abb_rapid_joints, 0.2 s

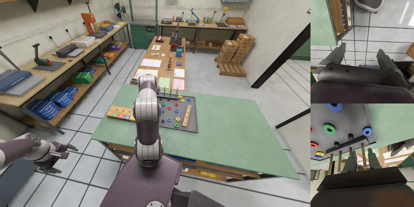R joints 63 34 47 57 -58 18 79, 268 -723 108, 0 -57 -82, 100 0 0, 34. L joints -25 30 3 102 0 45 31, 435 13 212, 0 0 -100, -11 99 0, 94. Torso joints 751. Base. Head -65 50. Camera -25 -72 802, 27 -58 -77, -90 -43 0
T_ROB_R: MoveAbsJ [63.0,34.4,47.0,57.4,-57.9,17.9,79.4], vmax, fine, tool0;
T_ROB_R: g_MoveTo 34.4;
T_ROB_L: MoveAbsJ [-24.9,30.5,3.0,101.8,0.4,44.6,31.1], vmax, fine, tool0;
T_ROB_L: g_MoveTo 94.0;
Set_torso [750.7];
Set_base [0.0,0.0,0.0];
Set_head [-64.8,50.0];

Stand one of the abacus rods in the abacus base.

T_ROB_R: MoveAbsJ [64.1,41.4,39.2,56.8,-52.4,18.4,72.8], vmax, fine, tool0;
T_ROB_R: g_MoveTo 28.4;
T_ROB_L: MoveAbsJ [-24.9,30.4,3.0,101.8,0.4,44.6,31.2], vmax, fine, tool0;
Set_base [0.0,-0.1,0.0];
